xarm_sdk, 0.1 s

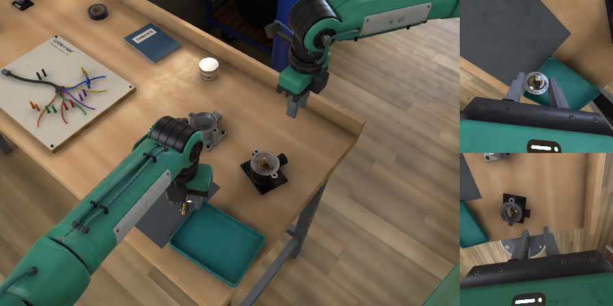R 544 -173 182, 0 1 -100, 17 -99 -1, 26. L 572 112 74, 1 0 -100, -78 -63 -1, 43. Camera 212 307 823, 43 -38 -82, -66 -75 0
right.set_servo_cartesian([544.3, -172.8, 181.6, -179.5, 0.0, 9.6])
right.set_gripper_position(197)
left.set_servo_cartesian([572.0, 111.9, 74.3, -179.6, 0.0, -50.8])
left.set_gripper_position(330)

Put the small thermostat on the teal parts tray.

right.set_servo_cartesian([544.3, -173.1, 181.5, -179.6, 0.1, 9.5])
left.set_servo_cartesian([522.3, 105.5, 72.5, -179.6, 0.0, -50.8])
left.set_gripper_position(257)
